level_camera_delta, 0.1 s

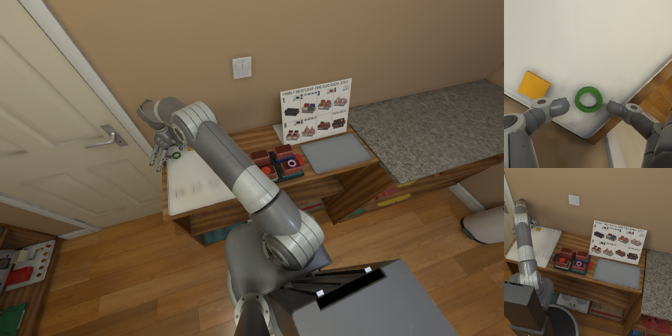R -423 760 593, 0 100 0, -62 0 -78, 53, tips 0 -39 162, 30 125 157, 0 37 164, -30 125 157. Base. Camera 789, 0 84 55, 100 0 0

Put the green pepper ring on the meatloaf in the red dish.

R499501501500499501501t500500499i500500500m500500500r500500500 B500500500
